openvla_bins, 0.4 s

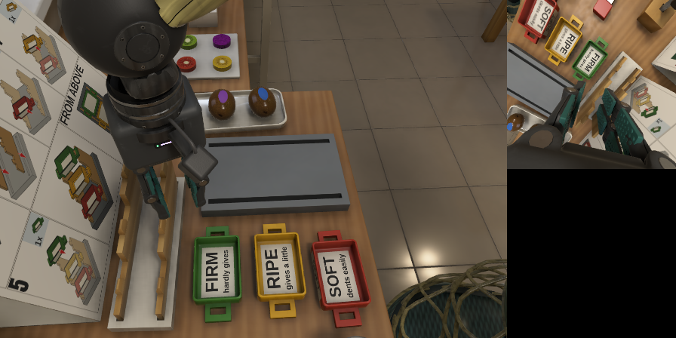R -94 23 464, -1 58 82, -92 31 -23, 32. Base. Camera 1339, 2 -58 -82

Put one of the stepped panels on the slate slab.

111 130 135 128 160 173 72 128 128 128
